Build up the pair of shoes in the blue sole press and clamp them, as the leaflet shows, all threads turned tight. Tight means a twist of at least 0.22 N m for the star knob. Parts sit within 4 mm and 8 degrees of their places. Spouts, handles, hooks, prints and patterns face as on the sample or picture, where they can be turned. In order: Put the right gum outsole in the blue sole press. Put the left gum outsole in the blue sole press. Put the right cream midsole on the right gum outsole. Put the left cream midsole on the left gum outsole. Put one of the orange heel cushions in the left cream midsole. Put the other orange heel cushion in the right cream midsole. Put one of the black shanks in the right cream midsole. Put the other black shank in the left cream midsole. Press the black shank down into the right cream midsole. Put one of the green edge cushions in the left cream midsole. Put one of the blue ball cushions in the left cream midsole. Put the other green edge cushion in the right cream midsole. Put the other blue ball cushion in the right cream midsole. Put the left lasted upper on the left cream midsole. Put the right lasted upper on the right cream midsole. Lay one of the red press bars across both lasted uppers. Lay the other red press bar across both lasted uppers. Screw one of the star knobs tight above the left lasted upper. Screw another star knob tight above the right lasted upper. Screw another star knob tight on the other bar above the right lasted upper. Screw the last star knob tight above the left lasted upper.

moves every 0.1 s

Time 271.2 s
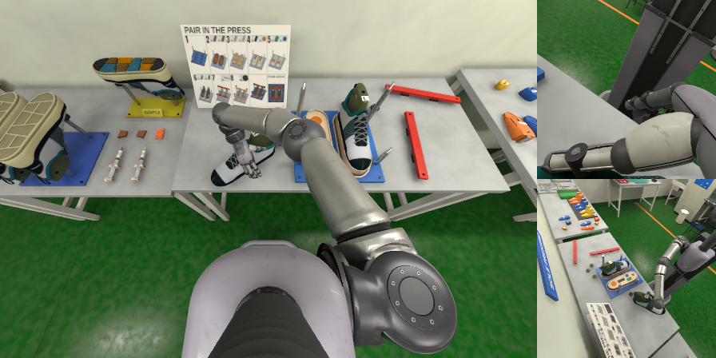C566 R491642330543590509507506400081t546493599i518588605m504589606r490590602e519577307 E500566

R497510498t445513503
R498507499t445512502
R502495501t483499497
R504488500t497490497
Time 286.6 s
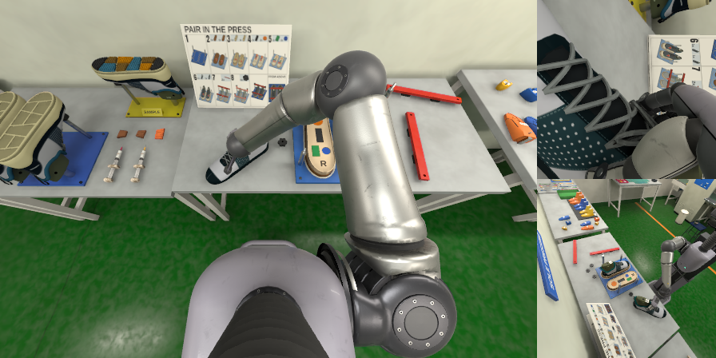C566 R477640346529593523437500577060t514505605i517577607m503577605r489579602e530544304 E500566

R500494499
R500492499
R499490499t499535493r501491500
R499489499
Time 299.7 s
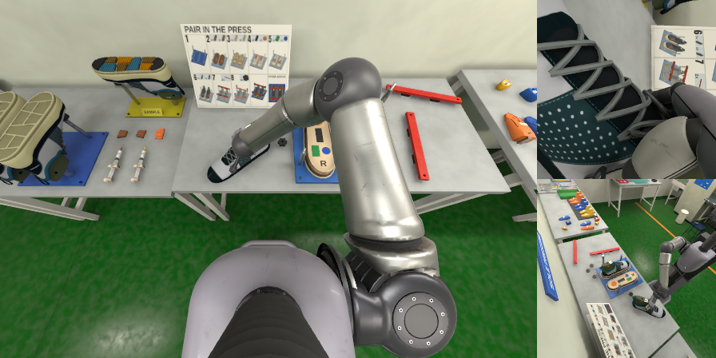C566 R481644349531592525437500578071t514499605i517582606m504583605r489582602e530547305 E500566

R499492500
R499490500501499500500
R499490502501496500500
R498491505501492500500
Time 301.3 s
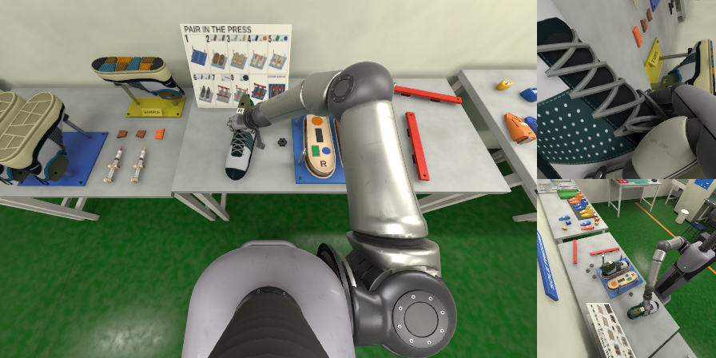C566 R477640365506591540401500516069t513500605i518581606m504581605r490581602e536549306 E500566

R498496511501484500500
R497496508501487500500
R498495505500491500500
hold
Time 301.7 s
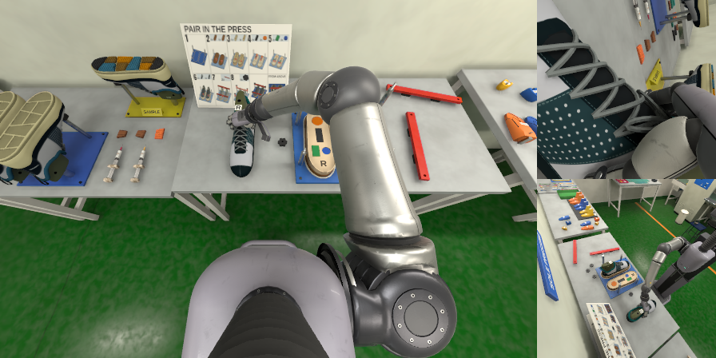C566 R476640368500591541400500501068t513500605i517581606m504581605r490581603e532551306 E500566

hold
hold
hold
R501500500499500501500
R502503501497500503500
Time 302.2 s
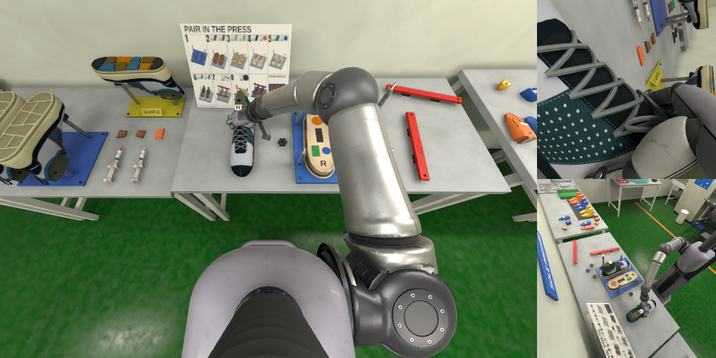C566 R477641369499592539400499501068t513500605i517580606m504581605r490581603e532552306 E500566

R503505502496500504500
R502504502496500504500
R502503501497500503500
R501501500498500502500
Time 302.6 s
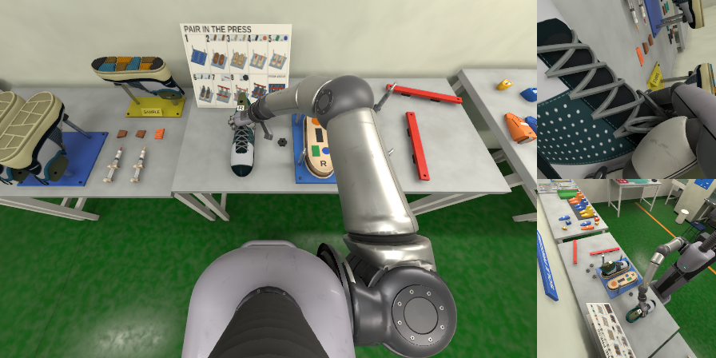C566 R477643370496593536400495501068t513500605i517580606m504581605r490581603e532555307 E500566

hold
R500500499499500501500
hold
hold
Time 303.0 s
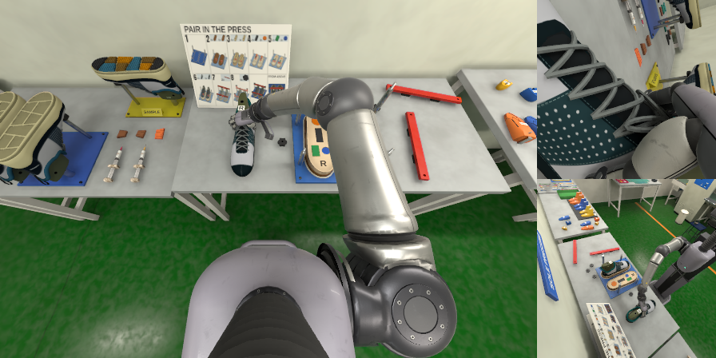C566 R477643370494594535400493501068t512500605i517580606m504581605r490581603e533556307 E500566

hold
R499501499t499521500i500489501m500494500r500497500
Rt501500500i501500500m500499500r500499500
Rt500499500i500502500m500502500r500502500
Rt500498500i500503500m500503500r500503500
Rt500498500m500504500r500503500
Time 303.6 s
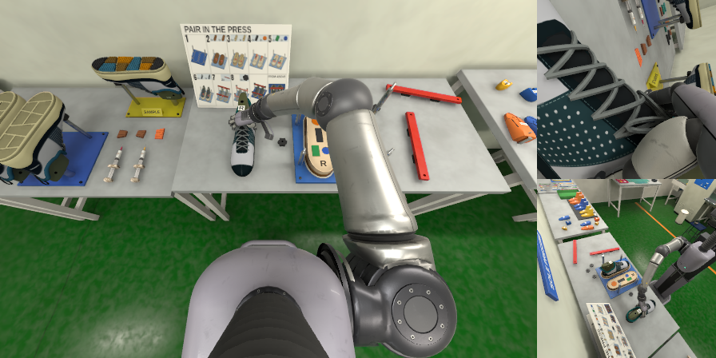C566 R477643370494594535400494501074t512496604i517583606m503583605r489582603e533556308 E500566

R500500499t500494499i500505499m500506500r500506500
Ri500505499r500506500
Rm500504500
Rt500498500
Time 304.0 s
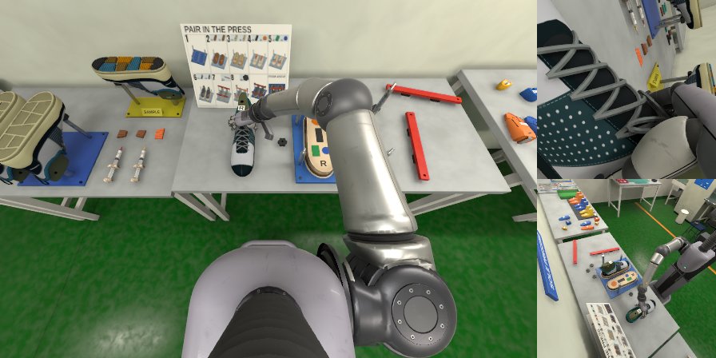C566 R477643370494594535400494501081t512490603i517588605m503590605r489589603e533557308 E500566

Ri500501500r500501500
hold
hold
R500494497
R500485494
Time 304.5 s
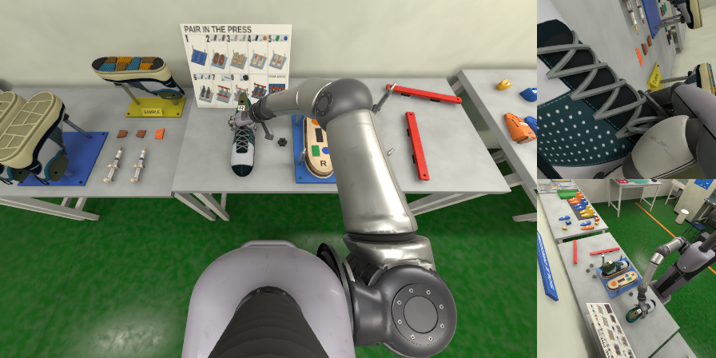C566 R478643370494594535400494501081t513490603i518589604m503590605r489590602e533555307 E500566

R501471489
R502457484
R503444479
R504434474e510440475
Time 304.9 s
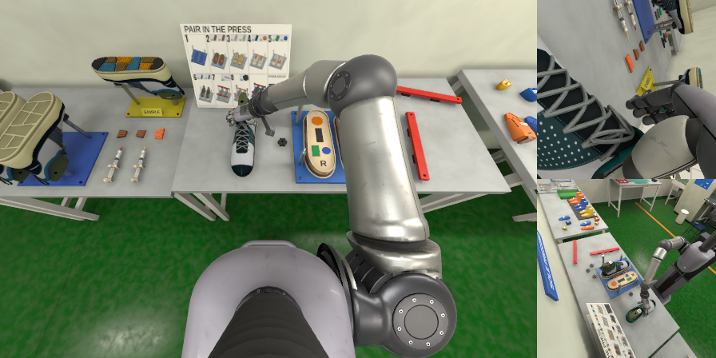C566 R478631366494594535400494501081t513490603i518589604m503590605r489590602e535544304 E500566

R504427473499500500500e506438468
R504424474498500499500e500440462
R505424475495501499500e493444457
R507426472492501498500e490450454
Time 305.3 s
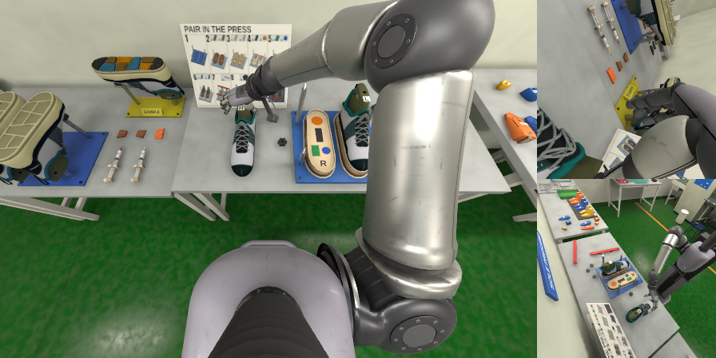C566 R480602356495594532400494502081t513490603i518589604m503590605r489590602e535518288 E500566

R512431466488502498500
R517438458484502497500
R520453454480503497500
R521472454477503497500
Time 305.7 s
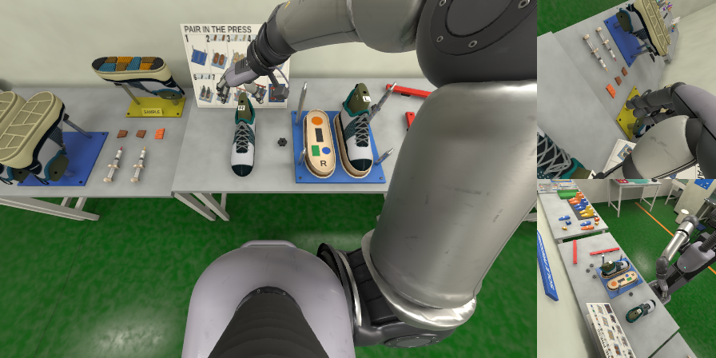C566 R485584344498598518400497505081t513490603i518589604m503590605r489590602e533509276 E500566

R517488464480502497500e502490483
R510497479487501498500
R504500492
hold
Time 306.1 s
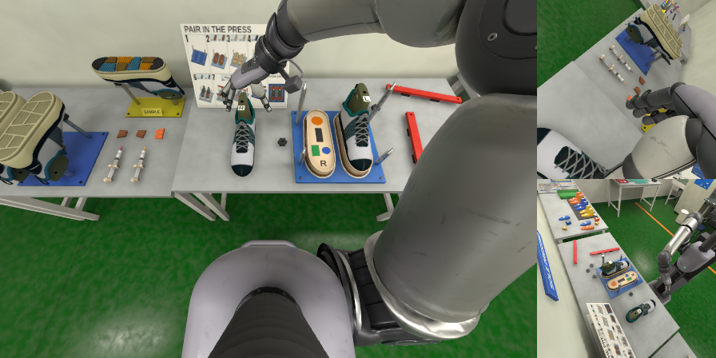C566 R489581334500600500400500507081t513490603i518589604m503590605r489590602e534506271 E500566

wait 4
R499500500
hold
hold
R517503492
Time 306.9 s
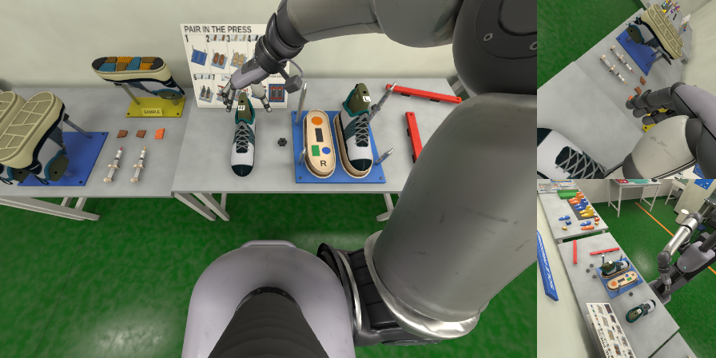C566 R489581334500600500400500507081t513490603i518589604m503590605r489590602e534506272 E500566

R536507486
R557511484e535493488
R564514487500502500500e539496491
R556514495499510500500
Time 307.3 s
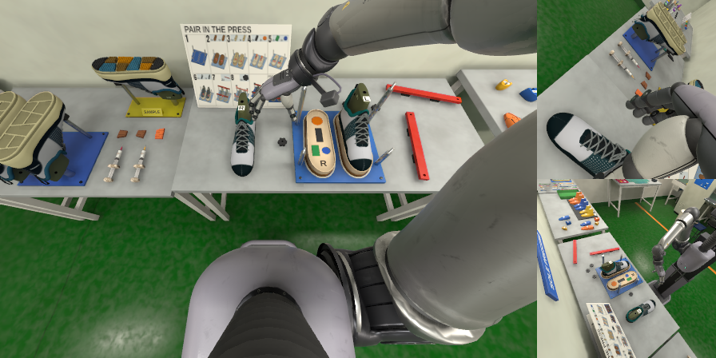C566 R507585329500600500400500508081t513490603i518589604m503590605r489590602e543504269 E500566

R542513501497519500500
R527510505497525500500
R517507505497525500500
R510504504498518500500
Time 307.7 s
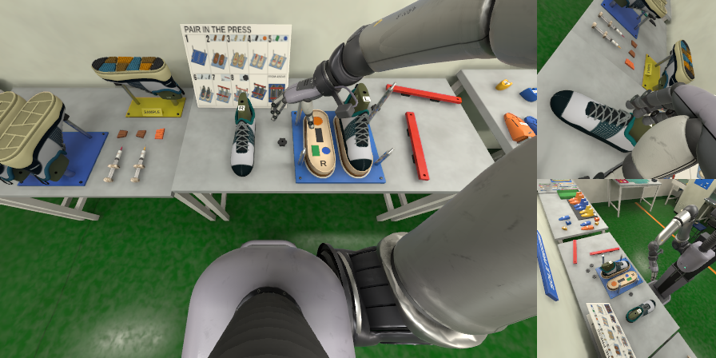C566 R517589330499600497406500535081t513490603i518589604m503590605r489590602e547504266 E500566

hold
hold
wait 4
R498499499
hold
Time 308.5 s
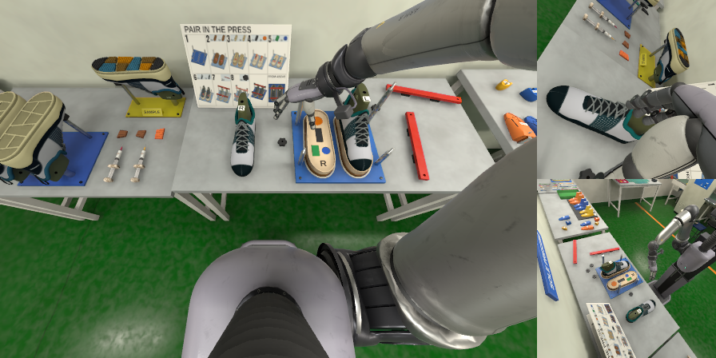C566 R518589331499600496408500539081t513490603i518589604m503590605r489590602e547503265 E500566

hold
B500503500
B500513500
B500526500
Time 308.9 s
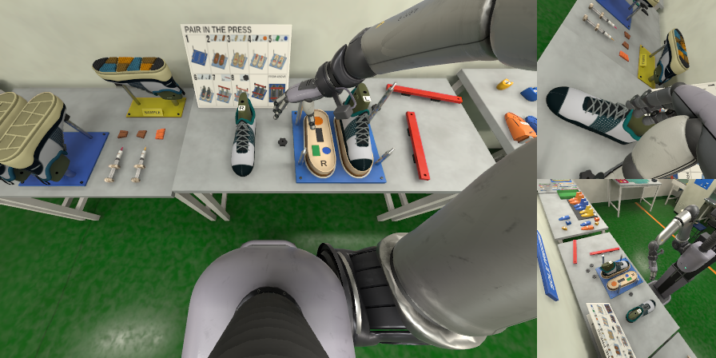C566 R518589331498600496408500539081t513490603i518589604m503590605r489590602e545503265 E500566

B500540500
B500552499
B501560499
B501564499
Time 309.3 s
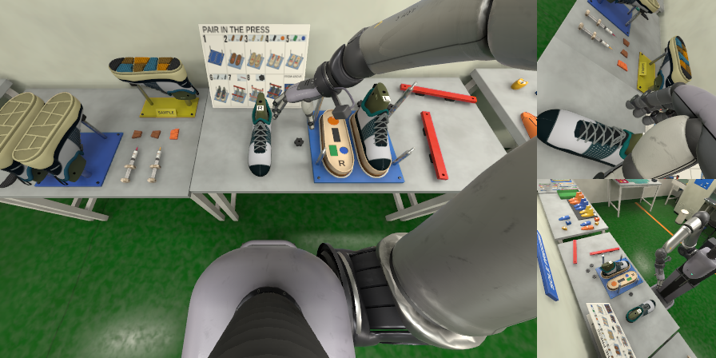C566 R517589331499600496408500539081t513490603i518589604m503590605r489590602e546503265 E500566

B500565500
B500563500
B500557500
B500548499
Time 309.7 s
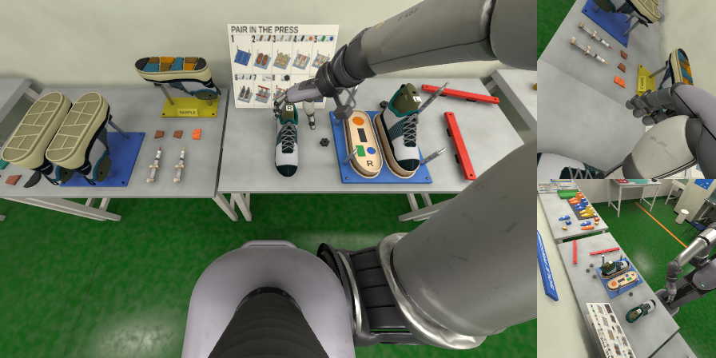C566 R518589331499600496408500539081t513490603i518589604m503590605r489590602e548503265 E500566

B500536499
B500523500
hold
hold
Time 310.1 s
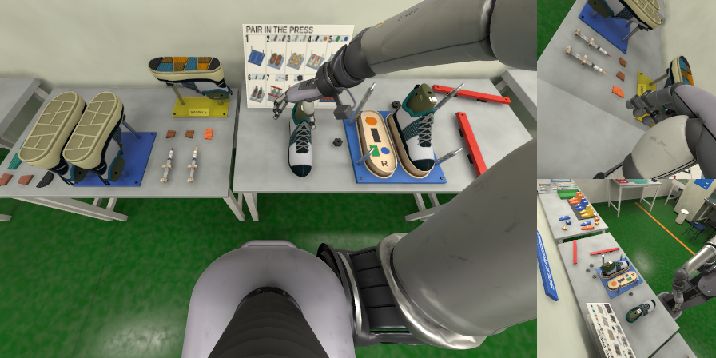C566 R518589331499600496408501539081t513490603i518589604m503590605r489590602e548503265 E500566

hold
hold
hold
R500500499
